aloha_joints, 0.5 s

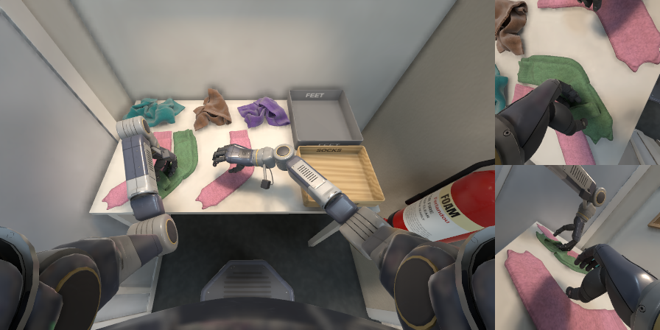R joints 21 32 -64 59 107 -45 -91, 495 89 865, 11 56 -82, 17 80 57, 50, tips 15 14 125, 21 79 126, 4 79 125, -13 80 122, -27 82 110. L joints 8 29 11 72 -1 -96 -52, 468 314 844, -43 30 -85, -70 48 53, 41, tips 15 -22 125, 21 -72 125, 4 -84 125, -13 -72 121, -28 -74 110. Torso joints 662. Base. Head 0 58. Camera 103 0 1508, 53 0 -85, 0 -100 0
[0.138, 0.503, 0.194, 1.252, -0.022, -1.684, -0.914, 0.43, 0.015, -0.022, 0.125, 0.021, -0.072, 0.125, 0.004, -0.084, 0.125, -0.013, -0.072, 0.121, -0.028, -0.074, 0.110, 0.374, 0.560, -1.113, 1.037, 1.864, -0.792, -1.585, 0.53, 0.015, 0.014, 0.125, 0.021, 0.079, 0.126, 0.004, 0.079, 0.125, -0.013, 0.080, 0.122, -0.027, 0.082, 0.110, 0.662, 0.000, 0.000, 0.000, -0.001, 1.012]

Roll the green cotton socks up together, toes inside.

[0.189, 0.393, 0.297, 1.467, 0.218, -1.657, -1.033, 0.38, 0.015, -0.021, 0.125, 0.021, -0.072, 0.125, 0.004, -0.073, 0.125, -0.013, -0.073, 0.121, -0.028, -0.075, 0.110, 0.374, 0.559, -1.114, 1.038, 1.863, -0.792, -1.585, 0.52, 0.015, 0.014, 0.125, 0.021, 0.079, 0.126, 0.004, 0.080, 0.125, -0.013, 0.080, 0.122, -0.027, 0.082, 0.110, 0.662, 0.000, 0.000, 0.000, -0.001, 1.012]
